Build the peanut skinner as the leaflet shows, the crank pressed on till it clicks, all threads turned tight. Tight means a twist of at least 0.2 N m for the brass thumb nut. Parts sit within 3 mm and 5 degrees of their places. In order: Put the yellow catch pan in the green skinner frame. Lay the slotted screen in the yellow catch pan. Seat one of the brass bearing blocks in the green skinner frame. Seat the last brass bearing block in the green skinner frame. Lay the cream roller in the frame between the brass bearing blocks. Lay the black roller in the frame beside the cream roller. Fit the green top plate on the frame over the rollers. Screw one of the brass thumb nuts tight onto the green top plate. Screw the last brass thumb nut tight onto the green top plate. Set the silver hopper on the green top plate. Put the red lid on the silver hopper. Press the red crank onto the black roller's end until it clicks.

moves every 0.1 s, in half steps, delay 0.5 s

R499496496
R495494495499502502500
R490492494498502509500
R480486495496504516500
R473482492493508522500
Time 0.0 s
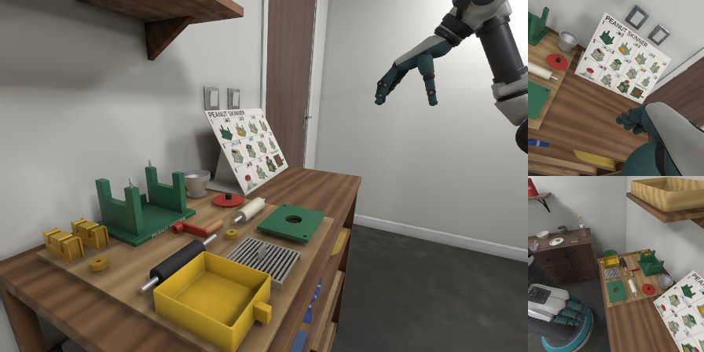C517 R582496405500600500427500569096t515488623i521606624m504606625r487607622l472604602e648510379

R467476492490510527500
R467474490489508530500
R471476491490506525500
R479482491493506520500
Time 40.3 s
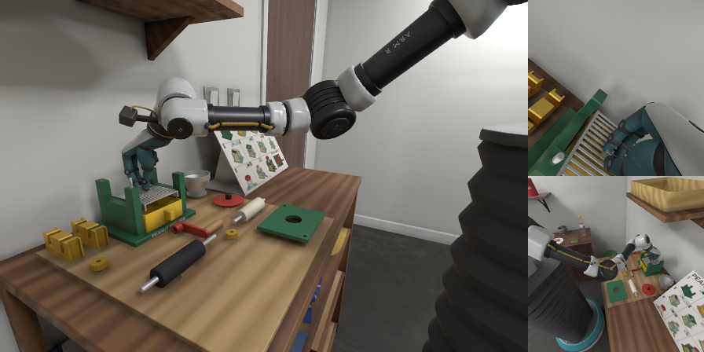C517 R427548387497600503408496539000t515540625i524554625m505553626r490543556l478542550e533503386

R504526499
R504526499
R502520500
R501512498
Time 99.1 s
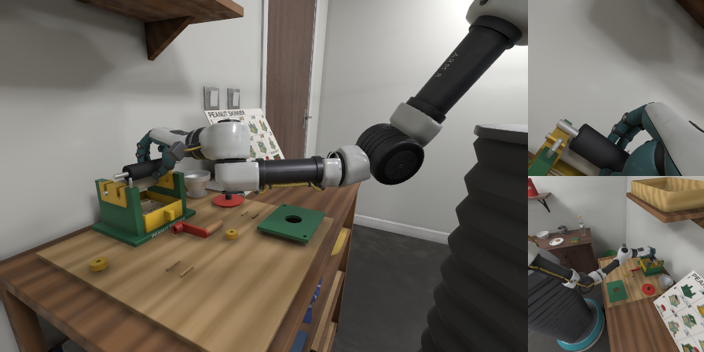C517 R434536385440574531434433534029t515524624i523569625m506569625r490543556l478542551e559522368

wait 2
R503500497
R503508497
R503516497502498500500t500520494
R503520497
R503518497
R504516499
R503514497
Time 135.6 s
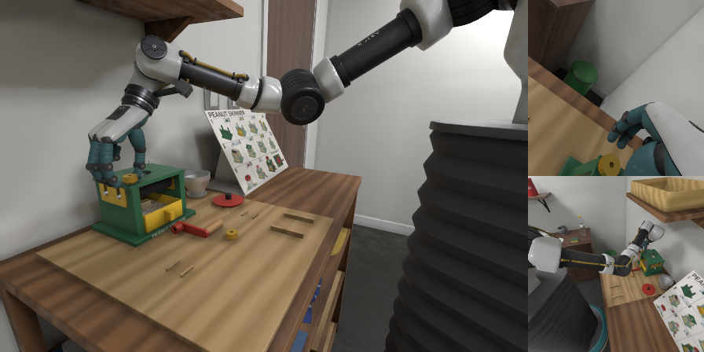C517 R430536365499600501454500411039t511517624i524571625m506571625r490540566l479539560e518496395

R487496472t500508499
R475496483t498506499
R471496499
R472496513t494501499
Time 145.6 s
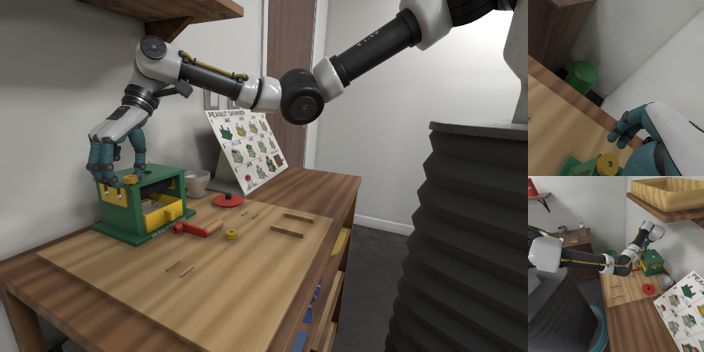C517 R430536365499600501455500411038t513518625i524571625m506572625r490540566l479539560e518496395

R494496468t501508499
R478496477t499505499
R477496483t498503499
R487496481t495500499
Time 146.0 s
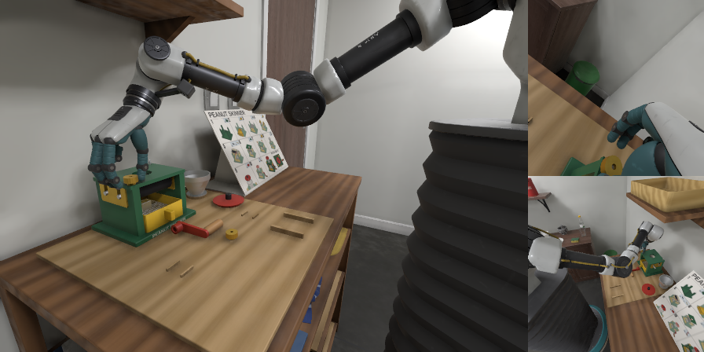C517 R432536364499600501455500411037t516519625i524571625m506572625r490540566l479539560e519497396

R509496487t496497500
R532496504t498495501
R540496527
R531496542
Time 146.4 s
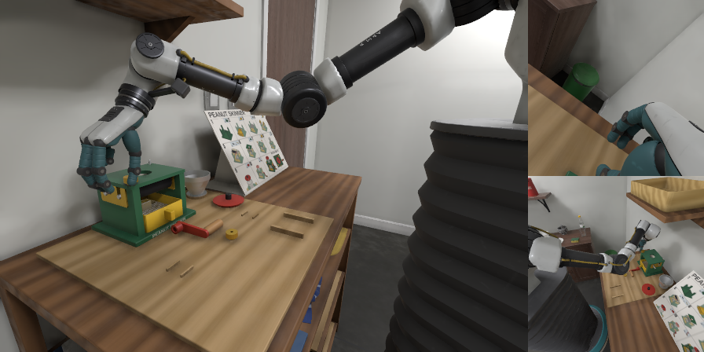C517 R430536358499600500455500411029t520527624i524571625m506572625r490540566l479539560e518497391

R512494540
R496496534
R487498524500494500500
R486496518500484500500
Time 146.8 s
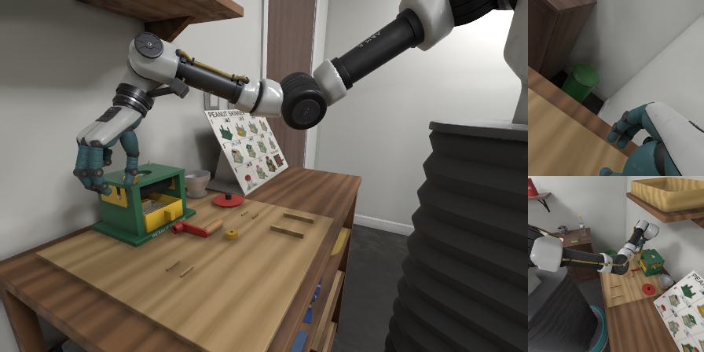C517 R432536357499600501455500411032t515524624i524571625m506572625r490540566l479539560e518498390

R491494513500468500500
R498494509502450500500
R505494503500448500500
R506494499500468500500
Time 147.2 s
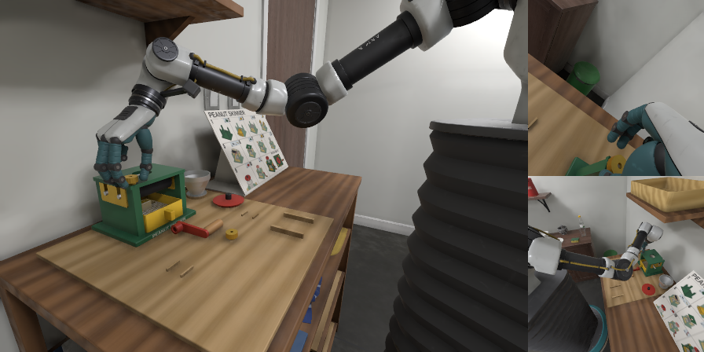C517 R434536365499600500455500411033t515523624i524571625m506572625r490540566l479539560e521498399

hold
R506496500
hold
Rt500505500i500496500m500496500
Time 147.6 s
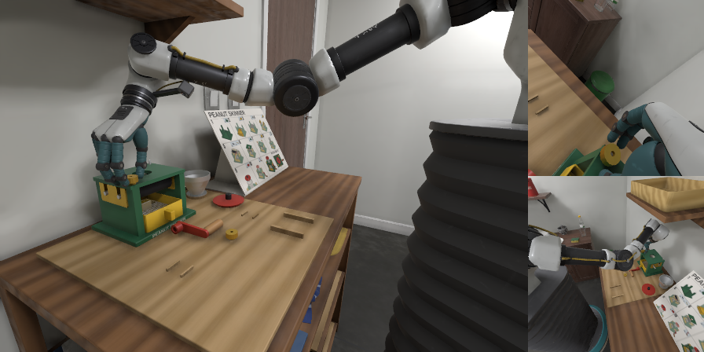C517 R431536368499600501480500402033t515523624i524571625m506572625r490540566l479539560e515491393

R506496499500502500500
Rt500505500i500496500m500495500
R506496499500504500500t500504500i500496500m500495500
Rt500504500i500496500m500495500
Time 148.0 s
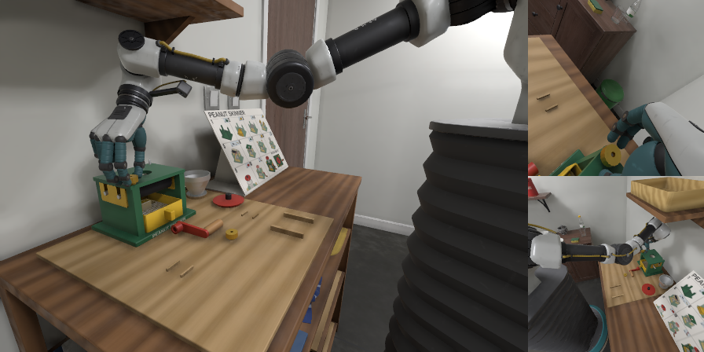C517 R432536368499600501488500401033t515523624i524571625m506572625r490540566l479539560e511487389

R504494501500504500500t500504500i500496500m500495500
R504494501500504500500t500500499i499500500m500499500
R504496501500506500500t500506498i499498499m500497498r500500499l500500499
R504496501500510500500t501513496i499495498m500494497r500500497l500500497
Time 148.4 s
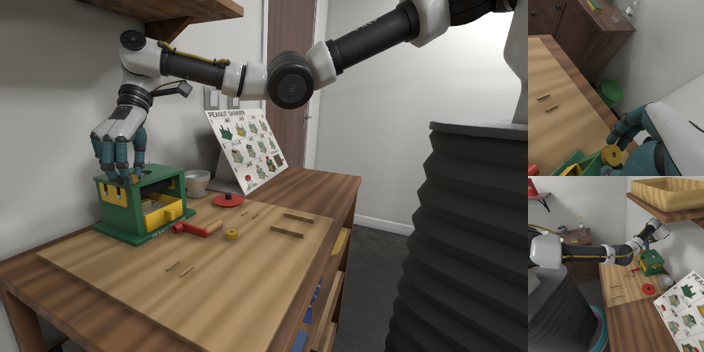C517 R432536368499600501488500401024t515528624i524567625m506567625r490540566l479539560e511488389

R504496501500532502500t502517495i499492497m500492496l501500497
R504496501500556502500i499492498m500492497r500500497
R506496500500576500500t502512497i499494499m500493498r500500497l501501497
R504496501498586500500t504513496i498493498m500491497
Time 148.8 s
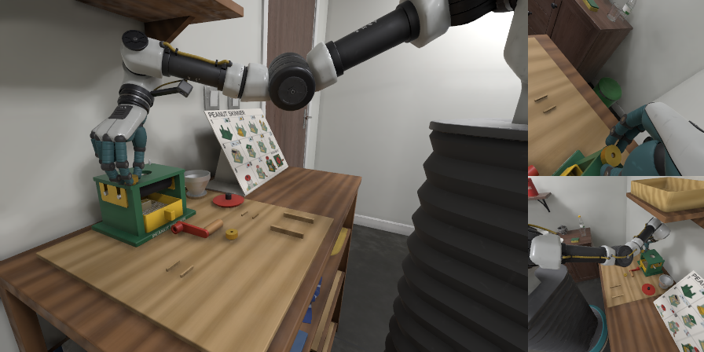C517 R432536368499600500485500401021t515529624i524565625m506565626r490540566l479539560e512488390

R504496499498592500500t505514496r500500497l500500498
R504496499500594502500t507514496m499489496r500500497l500500498
R502496501500598502500l500500498
R504496499500604500500
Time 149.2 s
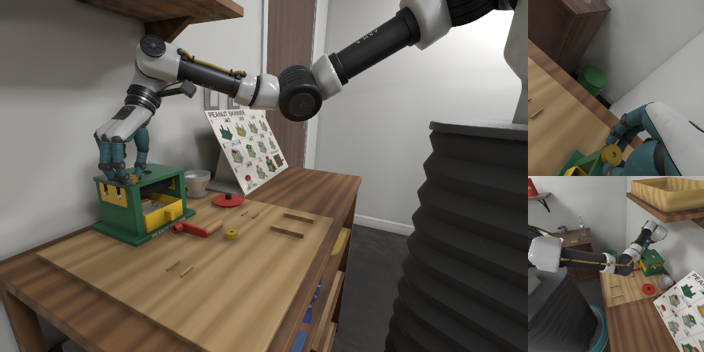C517 R432536368499600501465501406018t513532624i524564625m506565625r490540563l479539557e518494396

R504496499500612500500t507514496i498492498r500501498l500501498
R505496497500616500500
R505498495500618500500t509514496i498490497m500494497
R503496489500612500500t510513496i498488497m500498499r499501499l500501499
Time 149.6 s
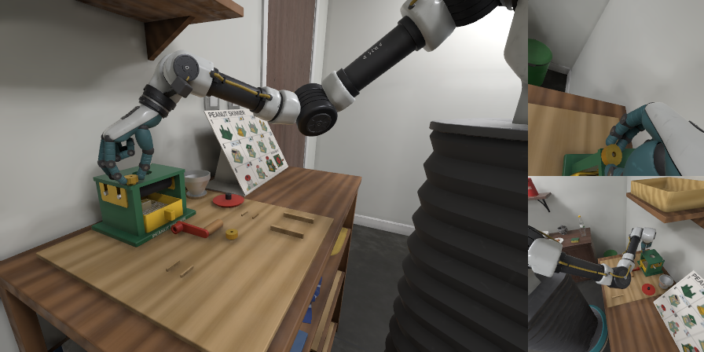C517 R432536368499600500413499451018t512532624i524564625m506565626r491540559l479539553e528503403

R501496487500600500500m500501500
R499496488502572500500
R500496490502536500500t512512496r500502500
hold
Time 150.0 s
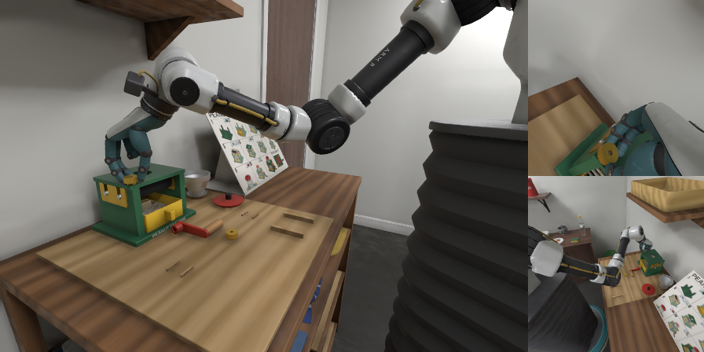C517 R432536369499600500403499525014t511534623i524566625m506559623r491541557l479540551e531511389

hold
hold
R498496492498508499500t517518493i498485494m500495498
R498496492498518499500t517519493i497484494m500494498
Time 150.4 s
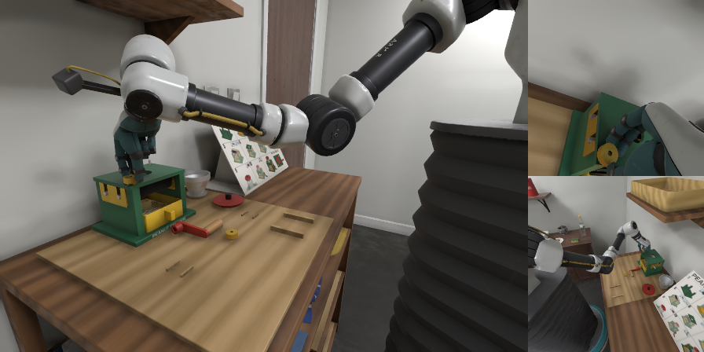C517 R433536368499600501435499576013t509535623i524565626m506560623r490541556l478541551e526509369

R498494490498526500500t518519492i497484494r500500499
R497494488498528500500t518519492i497484494m500499500
R493494489498528500500
R493494489498524500500t507519493i499486496m500496499
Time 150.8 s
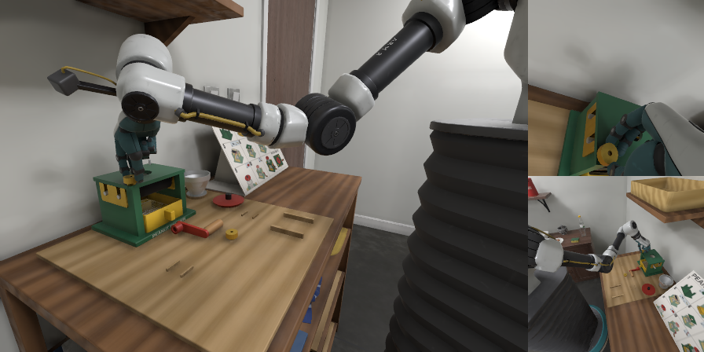C517 R433536368499600501436498577012t509535622i524565626m506560623r490543556l478541551e525508368

R493494489498514500500
R493494489498506500500
Rt510518494i497485496m500496499
hold
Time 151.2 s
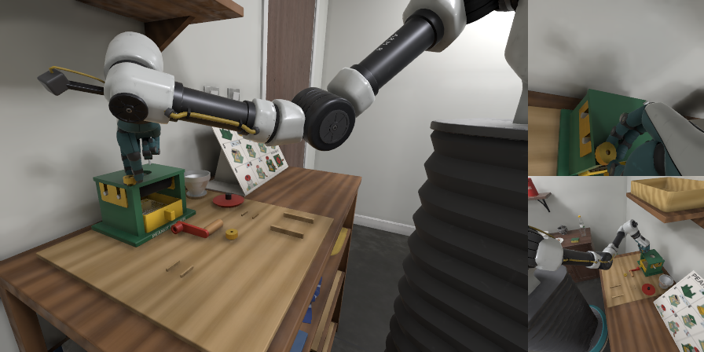C517 R434536368499600501451499587008t510537622i523564625m506555622r490543556l478541551e523506365

hold
Rt510515495i498487496m500497499r500500501l500500501
Rt509502500i499495498m500505501r500499504l501499503
Rt509487502i500504499m500514502r500498508l501498507
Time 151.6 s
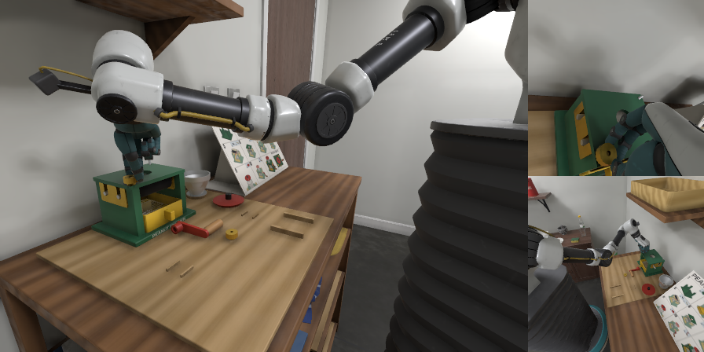C517 R433536368499600501460499592004t507540621i524564625m506554622r490543556l478541550e522503362

Rt508483503i500507500m500517503r500499506l500498505
Rt510482503i500507500m500514502r500499503l500499503
Rt506488501i500505500m500506501r500500502l500500502
Rt502497500i500502500
Rt499501500r500500502
R504496501500478500500i500499500l500500502
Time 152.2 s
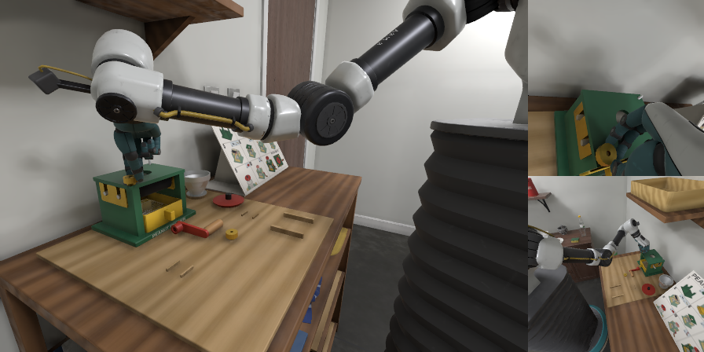C517 R433536368499600501460499592009t506538622i524565625m506559623r490542560l479540554e521503362

R502496501500440500500r500499501
R502496501500410500500r500499501
R503496503500398500500
R504496501500418500500
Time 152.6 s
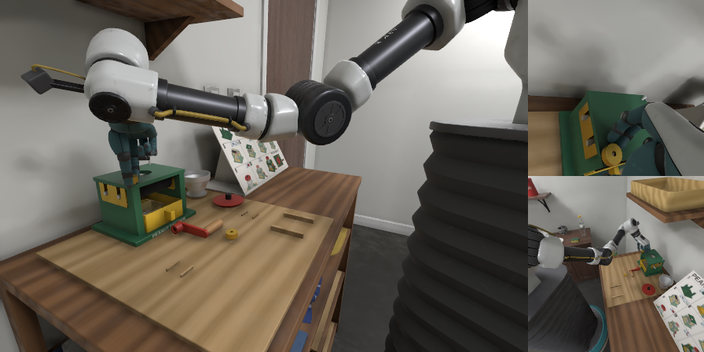C517 R432536367499600500459499591037t517520624i524572625m506572626r490541564l479539558e521502361

R504496499500456502500
hold
hold
hold
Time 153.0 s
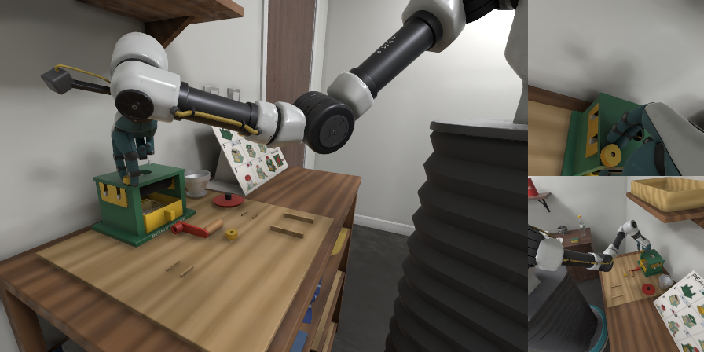C517 R432536367499600500431500572035t515522625i524571625m506572626r490540566l478539560e526509369

R502496500500502500500t500506500i500495500m500494500
hold
R504496499500504500500t500506500i500495500m500494500
R504496499500504500500t500505500i500495500m500494500
